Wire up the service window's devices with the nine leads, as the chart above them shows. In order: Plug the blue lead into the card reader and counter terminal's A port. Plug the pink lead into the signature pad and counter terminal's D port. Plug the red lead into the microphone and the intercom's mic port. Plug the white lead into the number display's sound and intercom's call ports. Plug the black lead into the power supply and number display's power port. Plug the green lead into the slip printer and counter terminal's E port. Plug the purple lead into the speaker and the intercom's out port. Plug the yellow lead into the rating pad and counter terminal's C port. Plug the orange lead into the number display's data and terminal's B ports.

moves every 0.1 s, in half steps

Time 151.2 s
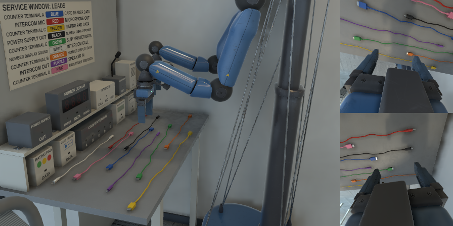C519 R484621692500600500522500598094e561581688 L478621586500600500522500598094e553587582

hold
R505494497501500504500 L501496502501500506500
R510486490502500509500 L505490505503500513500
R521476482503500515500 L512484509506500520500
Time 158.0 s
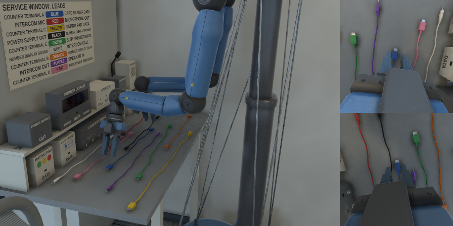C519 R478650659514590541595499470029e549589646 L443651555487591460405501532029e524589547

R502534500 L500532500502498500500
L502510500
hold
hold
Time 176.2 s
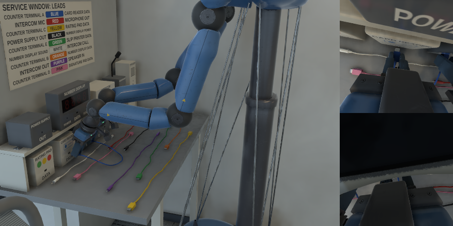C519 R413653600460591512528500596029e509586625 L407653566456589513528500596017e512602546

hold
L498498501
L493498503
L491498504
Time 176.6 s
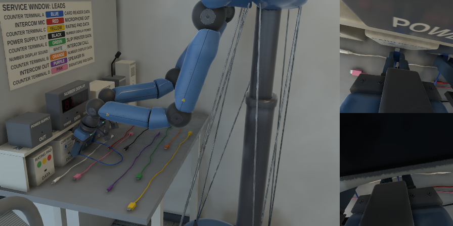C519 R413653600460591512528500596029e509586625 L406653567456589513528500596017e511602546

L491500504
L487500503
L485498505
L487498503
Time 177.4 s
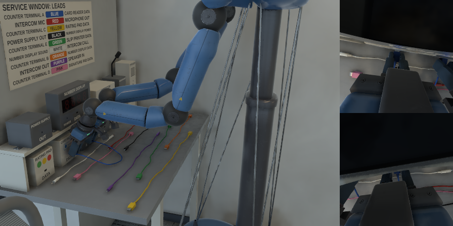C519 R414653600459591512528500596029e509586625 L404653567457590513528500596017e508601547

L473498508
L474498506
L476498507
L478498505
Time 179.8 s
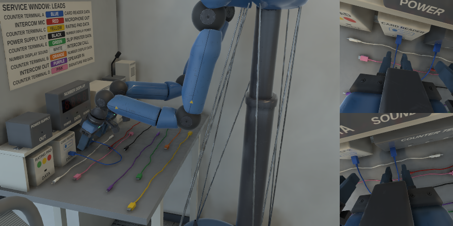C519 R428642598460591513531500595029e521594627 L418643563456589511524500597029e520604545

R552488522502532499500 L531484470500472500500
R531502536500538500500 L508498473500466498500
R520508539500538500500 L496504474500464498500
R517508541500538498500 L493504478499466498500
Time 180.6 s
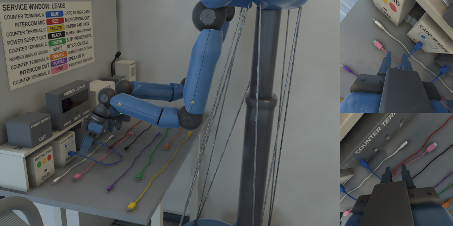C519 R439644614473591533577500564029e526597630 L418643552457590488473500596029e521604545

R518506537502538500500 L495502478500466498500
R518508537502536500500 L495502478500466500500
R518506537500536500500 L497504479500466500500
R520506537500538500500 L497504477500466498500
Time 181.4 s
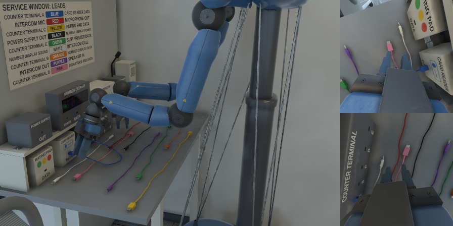C519 R447647630495591542599500512029e525597634 L417644542470590469428500570029e513602546

R519506535500538498500 L499502479500464498500
R521506536500536500500 L499502479500464500500
R521506536502536500500 L499502479500466500500
R519506535502536500500 L498502481500468500500
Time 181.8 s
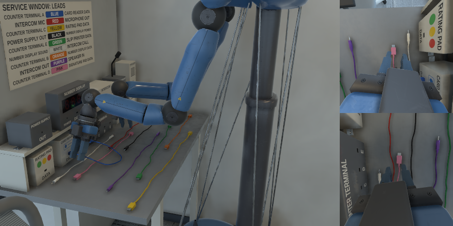C519 R452648638507590542599500484029e524597636 L416645538480591463412500548029e507601547

R519508533500536500500 L498506481500468498500
R515516526500528500500 L498514483500474498500
R510522519500520500500 L498520489500482500500
R506516510500510500500 L501514494500490500500
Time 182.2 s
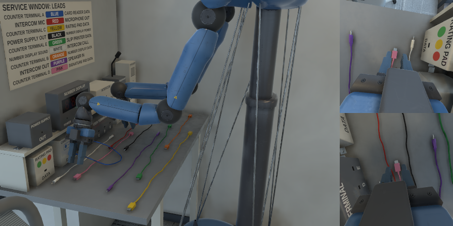C519 R454652643515590540594500465029e523597638 L416648535487591460405501532029e503599547

hold
R502500500500500500500
R500498500
hold
hold
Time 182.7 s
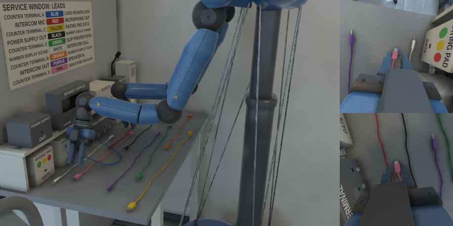C519 R455652643515590540594500465029e523597639 L416648534487591460405501532029e502599547

R501512502500496500500 L501524502500502500500
R503524503500494500500 L503548503500504502500
R505532503500494500500 L505554503500504502500
R506534501500496500500 L503548503502504500500
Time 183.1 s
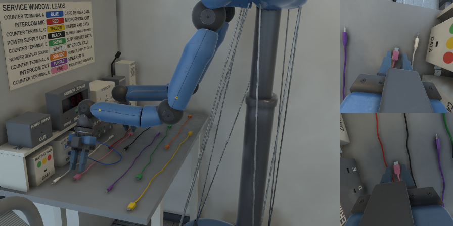C519 R455657644514590540595500468029e524597639 L416656535486591460406500533029e504599547

R506530499 L501536502
R502520499 L500522500
R500510500
hold
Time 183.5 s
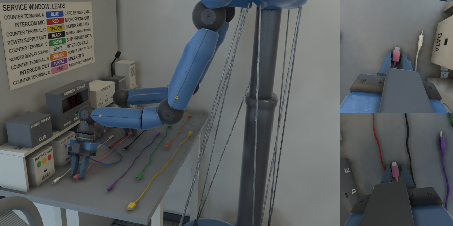C519 R456661644514590541595500468029e524597639 L417662535486591461406500535029e503599547

L500504500
R500504500500500500471 L500504500500500500471
hold
hold
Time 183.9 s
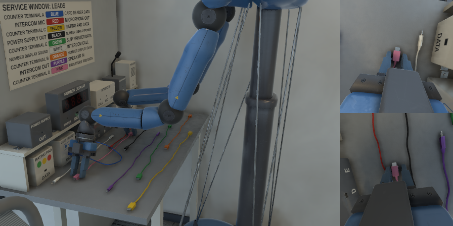C519 R456661644513590541595500468029e525597639 L417662535486591461406500535028e504599547

hold
R498502501
hold
R498500501 L498502500
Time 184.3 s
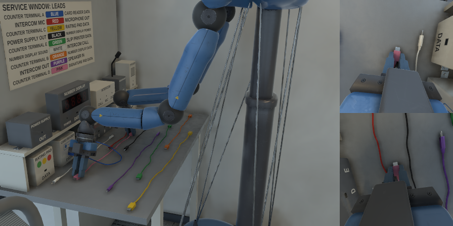C519 R456662644514590541595500469017e525597639 L417662535486591461406500535017e504599547

R498492501 L498492500
R498478500 L498480500
R500464500 L500466498
R502460500 L502460499
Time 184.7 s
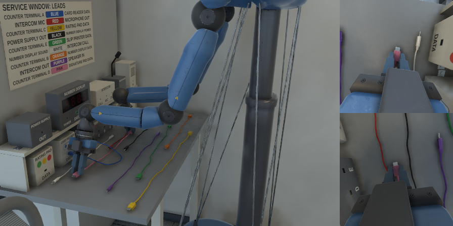C519 R455657644514590540595500468017e525598639 L416658535485591461406500535017e504600547

R502474500 L502472500
hold
hold
hold
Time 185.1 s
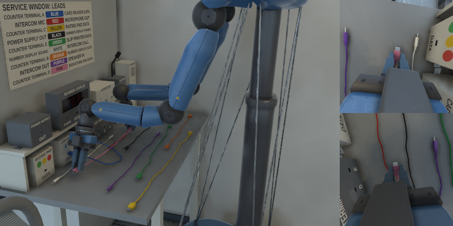C519 R456654644514590541595500468017e525598639 L417654535486591461406500535017e504600547

hold
R500488498 L526494494
R499474496 L556488488
R499464494500498502500 L582484482
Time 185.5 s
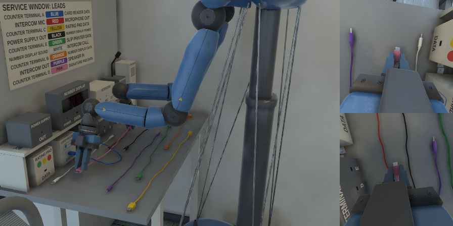C519 R455652643514590541595500468017e525598639 L422653534485591461406500535017e510601546

R499460496499494506500 L594482483
R497460503499488506500 L598480500498508500500
R496464516501480504500 L591480525498518500500
R500476529500472498500 L564482554498528500500
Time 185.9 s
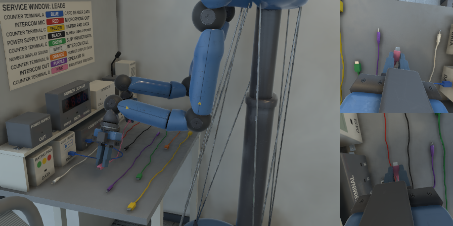C519 R455643644506591541597503478017e528599639 L443649534482591462409499541017e531605543

R500486537502468492500 L536486574500534498500
R499492541502464492500 L524488584500536498500
R497494540501462496500 L519490585500536498500
R497494538500464500500 L519490585500536500500
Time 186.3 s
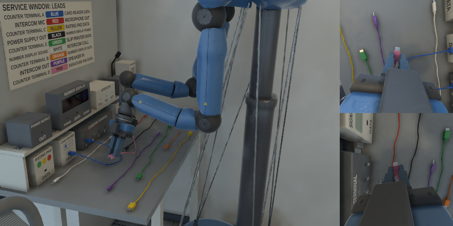C519 R454641653499591542600499504017e533601642 L449646551474591467422500563017e538605541

R500492537502464500500 L522488583502536500500
R502492537502462500500 L522488583502536500500
R500492537500462500500 L519488585500536500500
R498492536500464500500 L519488585500536498500
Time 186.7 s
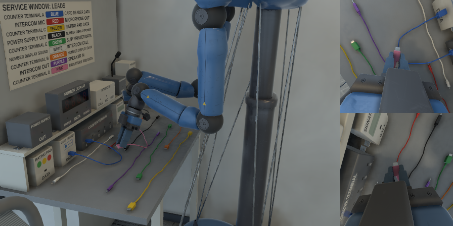C519 R454639661487591540595499532017e540603645 L454643569465590475442500581017e539605539

R498492536500464500500 L519488585502536499500
R500492537500464500500 L519488585502534500500
R500494535500462500500 L521488585500534500500
R500492535500462500500 L523488585500536498500
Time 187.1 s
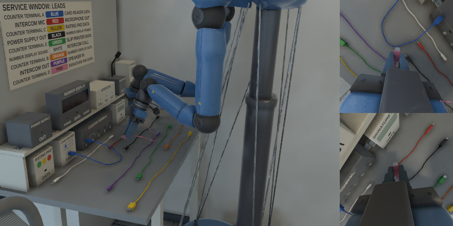C519 R454638669477591535582499557017e545604647 L458640587460590485465500594017e536605540

R500492537500464500500 L521488585502536499500
R500492537500464500500 L522488583500536500500
R500494535500464500500 L522488583500536500500
R500492535500462500500 L522488583500536500500
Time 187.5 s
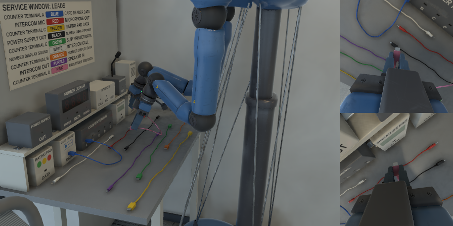C519 R454636677468591527563499578017e549604649 L463638606458590496492500600017e533605545

R500492535500462500500 L522486583502534499500
R500494535500464500500 L521486585502534499500
R499496533500464500500 L511486585500534500500
R495504530500470500500 L480490579500530500500
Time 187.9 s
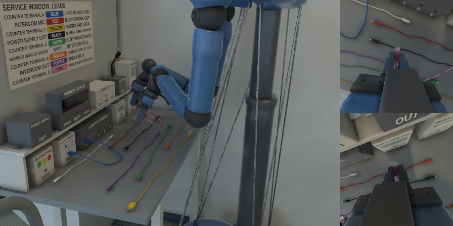C519 R454635684462591516538500592017e549604651 L467635624458591507518500598017e529604553

R490514524502478500500 L443492571502522500500
R489524514500488500500 L416496552502512500500
R486528507500496500500 L403502537
R485532505 L401516528
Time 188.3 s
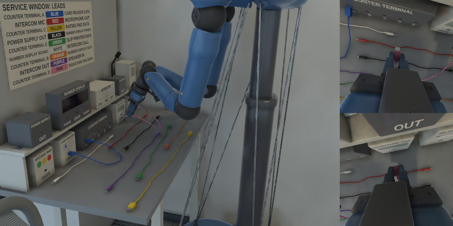C519 R451640688460591512528500596017e547604652 L451635637459591512528500596017e519600566

R483536504 L408532524
R481540504 L426554518
R480540506 L445570514
R484532507 L463562508
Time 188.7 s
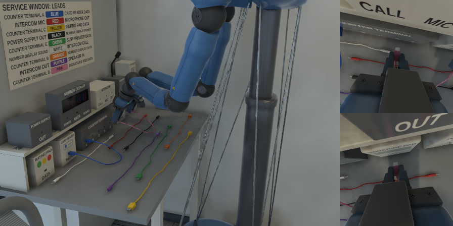C519 R447648689460591512528499596017e545603653 L435646642459591512528500596017e509596573

R485522505 L474542504
R487516503 L481526502
R489512502 L485514503
R494506501 L494508501
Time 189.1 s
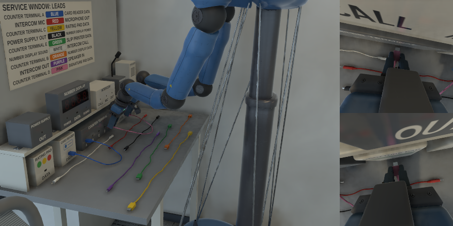C519 R444653690460591512528499596017e542603654 L430652643459590512528500596017e506594575

hold
L500500500
R500498500 L500498500
hold
R496498501 L498500500
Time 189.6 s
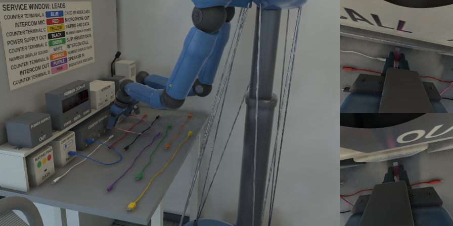C519 R444653690460591512528499596017e542603654 L430653643459590512528500596017e506594575

R493500503 L494500501
R491500502 L489498502
R489500504 L489498504
R487498503 L487500505
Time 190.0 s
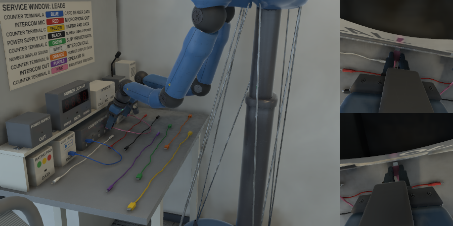C519 R442653691460591512528499596017e540602655 L428653643460591512528500596017e505593576

R487498503 L480496506
R489498504 L473496508
L465498510
L469498509
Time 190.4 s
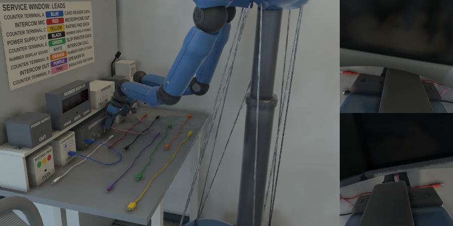C519 R441653691461591512528499596017e538602656 L426653644461591511528500596017e502590579

L476496507
L489498504
L500498500
L502496500
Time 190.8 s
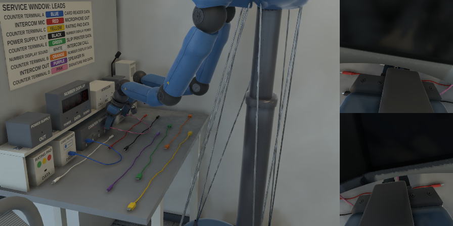C519 R440653691461591512528500596017e538602656 L426653644460591512528500596017e503591578

L502496500
hold
hold
R489498504 L500496500500500500500
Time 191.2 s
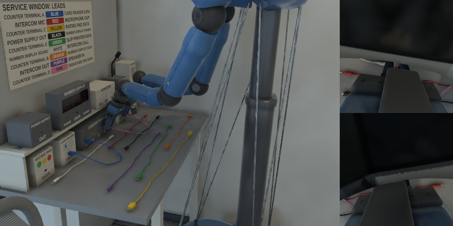C519 R440653691461591512528499596017e538602656 L426653644459591512528500596017e503592577

R485498505
R478498507
R475498509
hold
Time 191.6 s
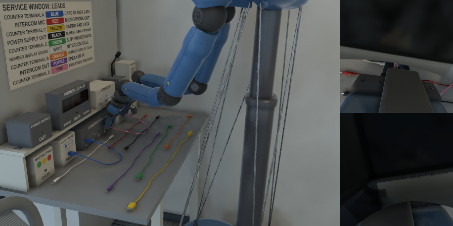C519 R439653692462592512528499596017e536601656 L426653644460591512528500596017e503591578

R482498506
R495498503
R506498499
R509498498
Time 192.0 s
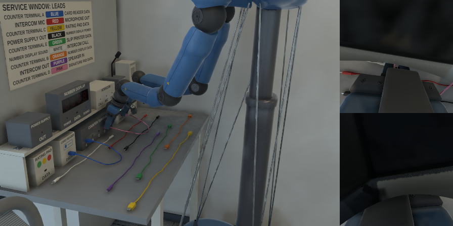C519 R439653692460591512528499596017e537602656 L426653644460591512528500596017e503592578

hold
R507498497
hold
R507498497500500498510
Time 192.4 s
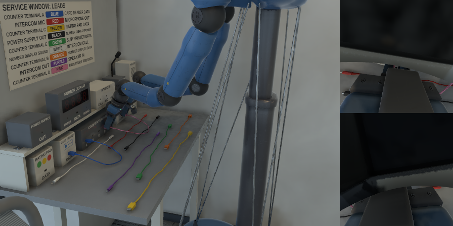C519 R439653692460591513528499596017e538602656 L426653644460591512528500596017e503592577

R507498497500500498507
hold
R509498498498500500500
hold
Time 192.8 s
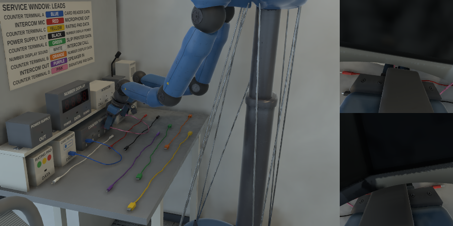C519 R440653692460591512528500596024e538602656 L426653644460591512528500596017e503592577

hold
hold
hold
R502500499500500500476
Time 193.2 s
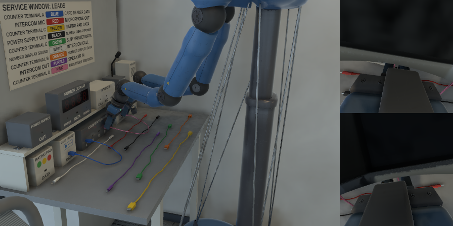C519 R440653691460591512528500596018e538602655 L426653644460591512528500596017e503592578

hold
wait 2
R500498500
R496498501
R489498504
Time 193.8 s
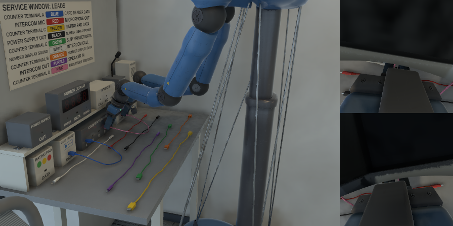C519 R440653691461591512528500596017e538602656 L426653644460591512528500596017e503592578

R480498506
R475500509
R473500508
R478500507
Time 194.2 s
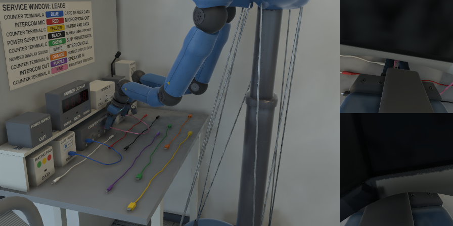C519 R440653691462592511528500596017e536601656 L426653644459591512528500596017e503591578

R489498504
R502498500
R504498499
R502498499
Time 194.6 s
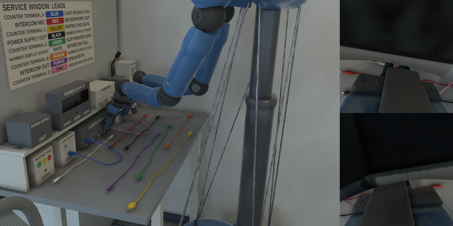C519 R440653691460591512528500596017e538602656 L426653644460591512528500596017e503592577

hold
hold
R502498499500500500512 L498496500501500502512
hold
R502498499
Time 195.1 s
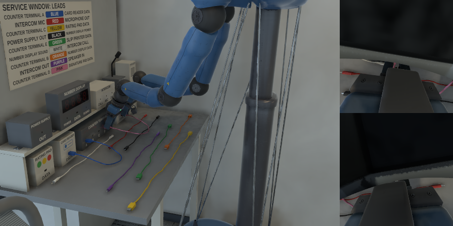C519 R440653691460591512528500596017e538602655 L426653644460591512528499596027e503592577

hold
hold
hold
hold
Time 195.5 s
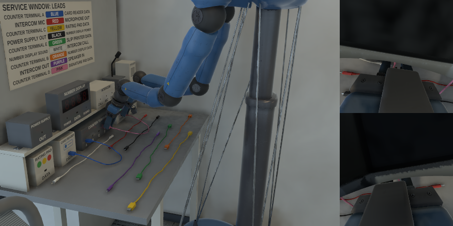C519 R440653691460591512528500596029e538602655 L426653644459590512528499596029e503592577

hold
hold
hold
R517478496 L520480494
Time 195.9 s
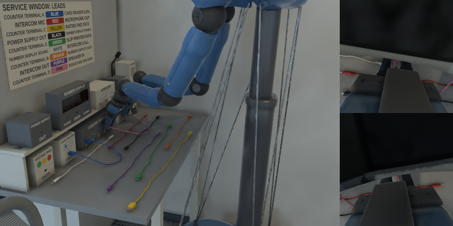C519 R441652691460591512528500596029e538602655 L427652644459591512528499596029e503592577

R540456489500500500493 L540458489498500500493
R564450482500502500500 L564450480500498500500
R578454481500506500500 L578454473500494500500
R567468493500518500500 L559470466500482500500
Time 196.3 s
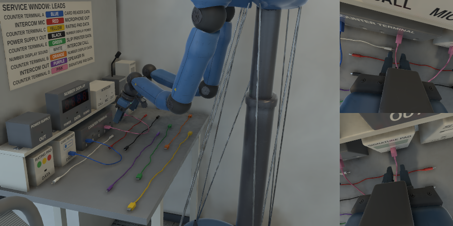C519 R455642688460591514532500595022e549604651 L440642639459590511525499597022e512597570

R543486508500530500500 L530486466500470500500
R520498519500536498500 L505498468498466500500
R507504524500538498500 L494502472499464498500
R504504526500538500500 L490504473500464498500
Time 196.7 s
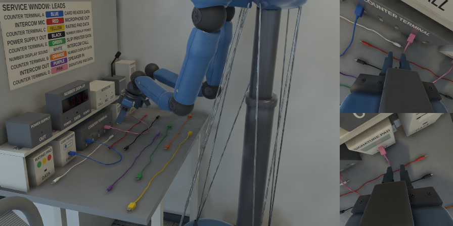C519 R459642692466591524556500583022e553604650 L441642632458591500498500600022e514599569

R507502522500536500500 L492502472500466500500
R510500521502536500500 L496500472500466500500
R510500521502536500500 L496502472500464500500
R509502523500536500500 L494504472498464500500
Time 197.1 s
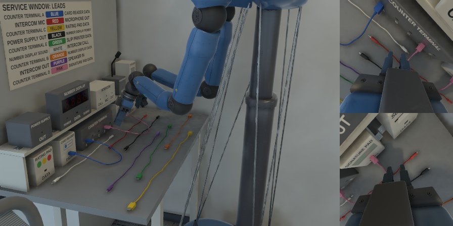C519 R461642697473591533577500564022e550604651 L440642626459591489472499596022e513598570

R507504522500536500500 L492502472498466500500
R507504522500536500500 L492502472500466500500
R508502520500536500500 L494502474500466500500
R510502521500538498500 L496502472500464500500
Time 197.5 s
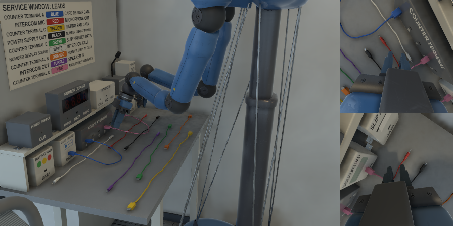C519 R462643701483591539591500540022e547604652 L439643620464591478448500585022e511597571

R508500520500538500500 L496502472500464500500
R510502521500536500500 L494502472500466500500
R510502521502536500500 L494502474500466500500
R508502520502536500500 L496502474500466500500
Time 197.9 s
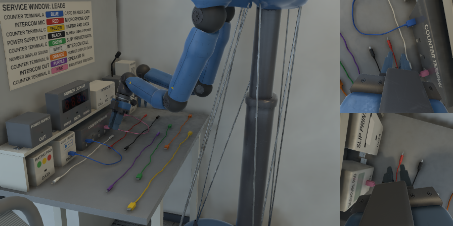C519 R464644706495590542599500513022e542603654 L437644614471591470427499569022e508596572

R508502518500536500500 L496504472498466500500
R510502519500536500500 L496504472498464500500
R510502519500536500500 L496502474500464500500
R508502518500536500500 L496502474500466500500
